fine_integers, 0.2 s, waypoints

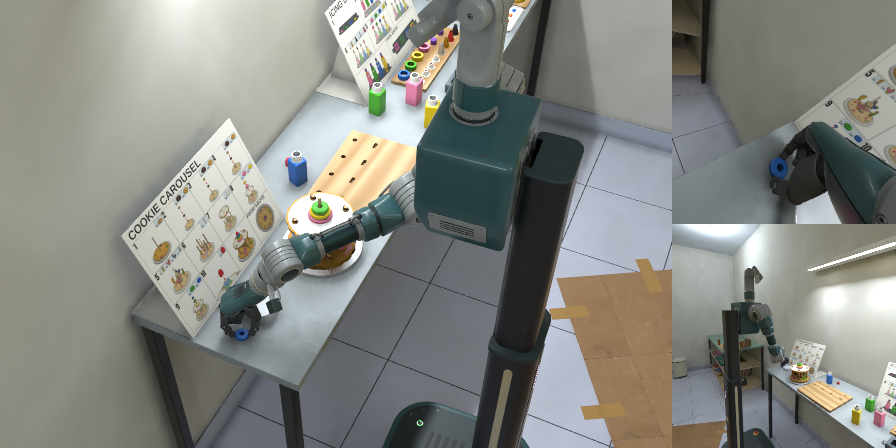R 476 160 15, -3 6 -100, 89 45 0, 16, tips 15 25 125, 15 67 126, 6 44 74, -10 41 66, -21 39 60. Base. Camera -202 1114 1530, 29 -63 -72, -92 -40 -2
47596,15993,1528,-16167,-26253,-529,1551,1513,2484,12454,1527,6705,12597,625,4366,7436,-975,4061,6576,-2102,3943,5955,0,0,0

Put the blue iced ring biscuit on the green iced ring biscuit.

47573,15966,1483,-16168,-26251,-505,16,1562,3067,12301,1579,6013,12343,625,4366,7236,-976,4062,6433,-2102,3943,5755,3,-4,0
